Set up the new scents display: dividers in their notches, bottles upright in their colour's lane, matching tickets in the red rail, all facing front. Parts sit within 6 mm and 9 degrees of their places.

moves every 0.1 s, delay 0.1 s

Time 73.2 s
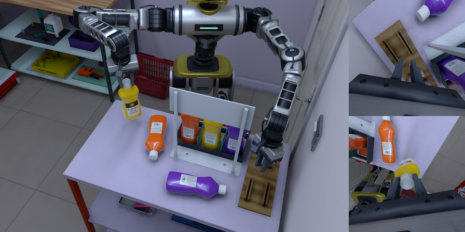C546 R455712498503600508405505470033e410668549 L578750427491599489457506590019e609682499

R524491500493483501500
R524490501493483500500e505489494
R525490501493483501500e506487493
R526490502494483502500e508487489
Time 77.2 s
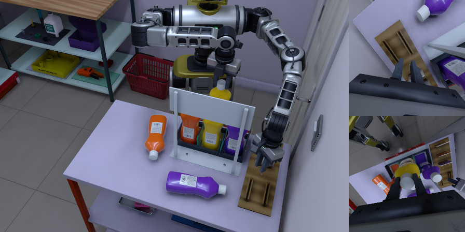C546 R544705488503600506588500453033e472657501 L578750427491599489457506590019e609682499

R498521499498500501500
R498526496
R498527497e498510497
R499525498
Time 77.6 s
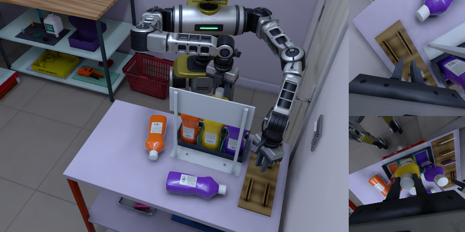C546 R543717487502600504588500453033e471662500 L578750427491599489457506590019e609682499

R500518499
R500512500
R500507500
R500505501
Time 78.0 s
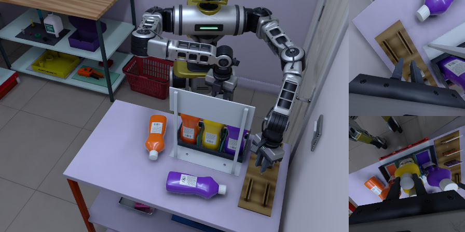C546 R543724487502600504588500453033e472664499 L579750427491599489457506590019e609682499

hold
R500499500
hold
hold
R500500500500500500517
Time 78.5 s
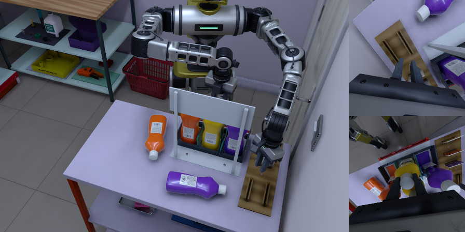C546 R543725487502600504588500453033e472665499 L578750427491599489457506590019e609682499

hold
hold
hold
hold
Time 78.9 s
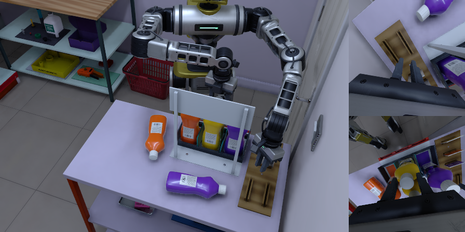C546 R543725487502600504588500453050e472666499 L578750427491599489457506590019e609682499

hold
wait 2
R499492500
R498482500500500500508
R494471499
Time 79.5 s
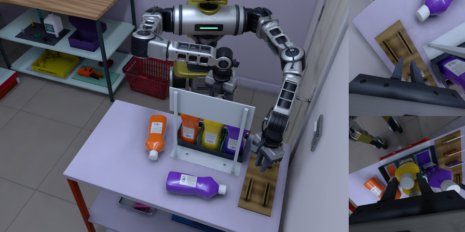C546 R543723487502600504588500453050e471664499 L578750427491599489457506590019e609682499

R487465498499499500500
R471473495498497499500
R455487493498495499500
R448500492498495499500e454502513
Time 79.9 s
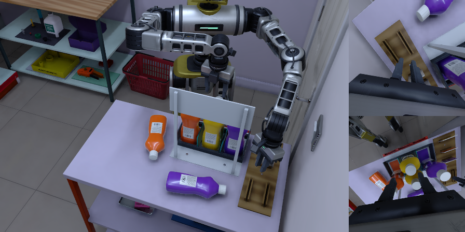C546 R536711486503600503589499455058e465660502 L579750427491599489457506590019e609682499

R448507491497494500500
R448511492497493500500
R448514492497493500500
R449516490497492501500
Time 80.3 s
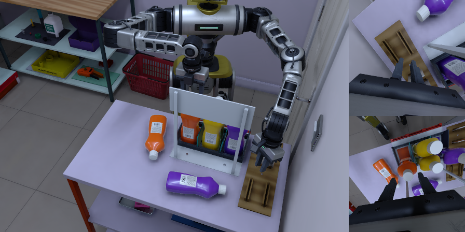C546 R511714482504600498593495464058e439664511 L579750427491599489457506590019e609682499

R451519489496491501500
R454522487496491501500
R456525483496491502500e477514519
R463530478497492503500e486512512
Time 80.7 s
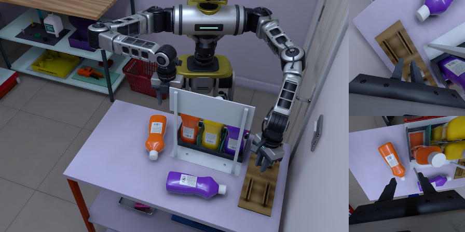C546 R492721477504600494597494476058e428670518 L578750427491599489457506590019e609682499

R471534473498492503500e495513503
R481537468499493502500e505513493
R490539467499494502500e512514486
R498542470500496502500
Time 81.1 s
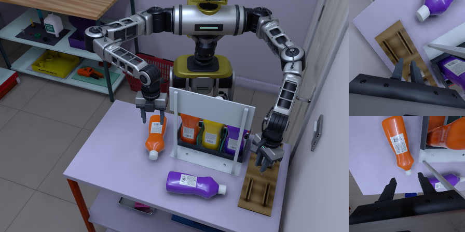C546 R478736466502600491599497488058e425676520 L578750427491599489457506590019e609682499

R502542475500497502500
R503535484
R502525492
R502514497
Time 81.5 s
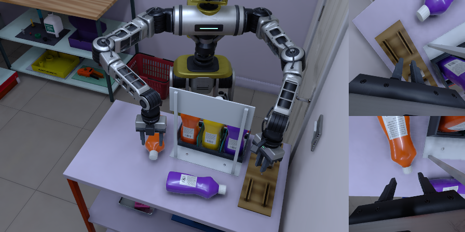C546 R478754455499600491600500493058e432683513 L579750427491599489457506590019e609682499

R501506500
R501501500
hold
hold
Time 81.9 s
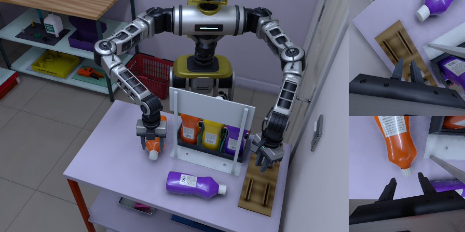C546 R478757455499600491600500493058e433685513 L578750427491599489457506590019e609682499

R501505500
R501512499
R501521499
R501526499501500500500
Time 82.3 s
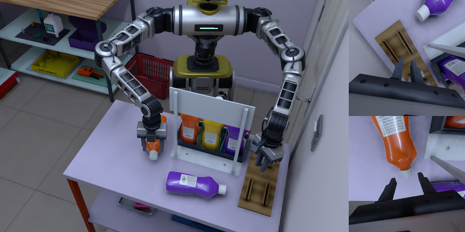C546 R478761454499600491600500493058e434686512 L578750427491599489457506590019e609682499

R501525499
R500521499
R500515499
R500510499
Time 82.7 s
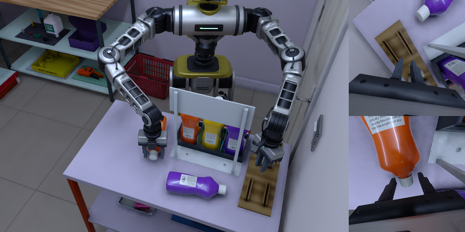C546 R478772454499600492600500493058e436692511 L578750427491599489457506590019e609682499

R500505500
hold
hold
R500500500500500500475
hold
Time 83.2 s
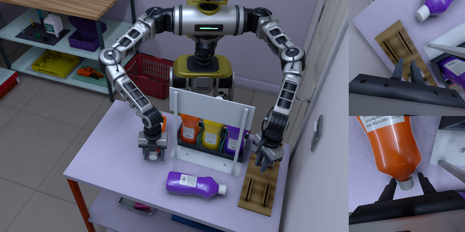C546 R479773454499600492600500493058e437693511 L578750427491599489457506590019e609682499

hold
hold
hold
hold
R500493501501500500500
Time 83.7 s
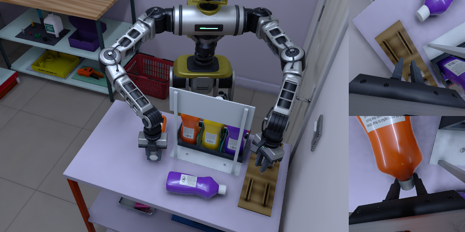C546 R479773454499600492600500493034e437693511 L578750427491599489457506590019e609682499

R500485503503500500500
R500475506505500500500
R501468509507500500500
R501461514508500499500
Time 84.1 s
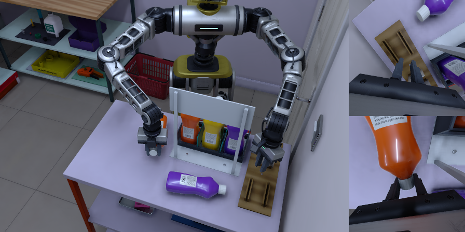C546 R478766456500600497600500493033e436690511 L578750427491599489457506590019e609682499

R501458519509500499500
R501460523510499500500
R502461527510499500500e494481505
R502463531511500499500e492483507
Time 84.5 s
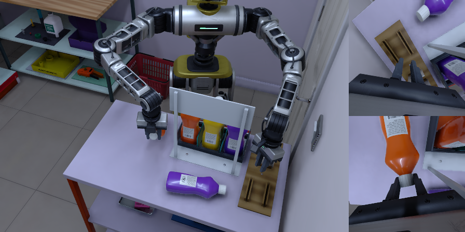C546 R479749465501599511600500493034e433683512 L578750427491599489457506590019e609682499

R502465534511500499500e492485508
R502470537511500500500
R503474539510500500500
R503478538510500499500
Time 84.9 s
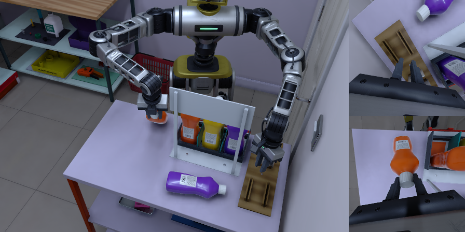C546 R480733482502596527600500493033e428676517 L578750427491599489457506590019e609682499

R502484535509500500500
R502489526507500500500
R501493517505500500500
R500497509
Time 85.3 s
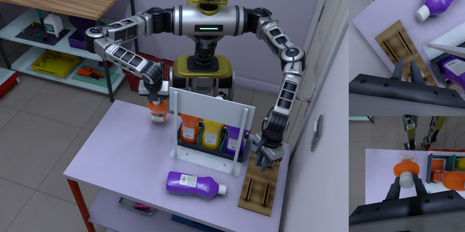C546 R481728493502593536600500493033e425675520 L578750427491599489457506590019e609682499

hold
hold
R500500500501500500490
R500500500501500500490
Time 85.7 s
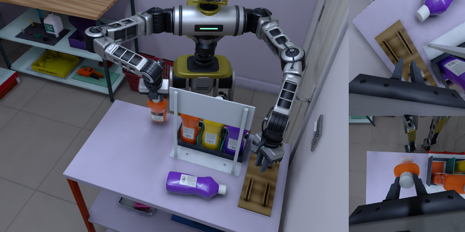C546 R481728495503593537600500493033e425675521 L578750427491599489457506590019e609682499

R501500500501500500490
hold
hold
hold
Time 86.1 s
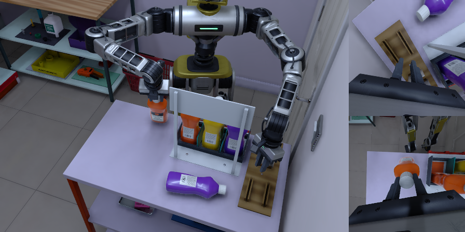C546 R481728494502593537600500493033e425675520 L578750427491599489457506590019e609682499

R500492501500501500500
R501484501500502500500
R503478500498507502500
R505477500496513504500
R505480500495516504500e497488505
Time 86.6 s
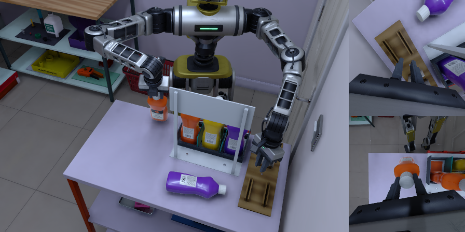C546 R482723495503594535599502488033e425673521 L578750427491599489457506590019e609683499

R505485501495517504500e496489506
R506489501495518504500e498492504
R507492501496517503500e498493504
R507492501496517502500e498491505
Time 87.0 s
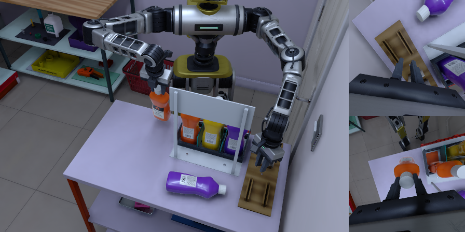C546 R484717495504597526593506463033e424669523 L578750427491599489457506590019e609682499

R506492502495518503500e497494505
R506492502495518503500e498494504
R506492501495517502500
R506493502496517501500
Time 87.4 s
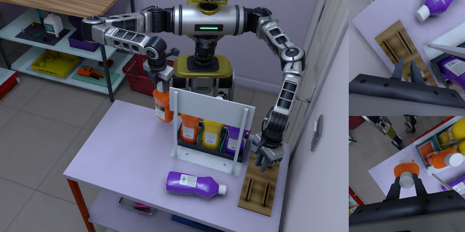C546 R487714495506599516579505439033e423666525 L578750427491599489457506590019e609682499

R507493502495518501500
R507493502495518501500
R507493503496518501500
R507494504496518500500
